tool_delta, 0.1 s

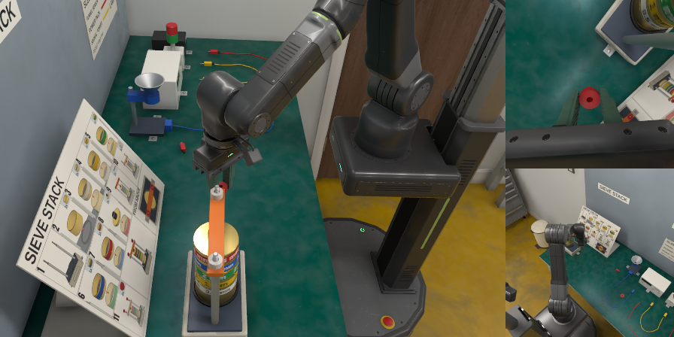R -26 647 637, -1 100 0, -68 -1 -73, 29. Base. Camera 1602, 4 68 73, 100 -6 0

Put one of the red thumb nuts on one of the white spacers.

R505507453501500481471 B500500500
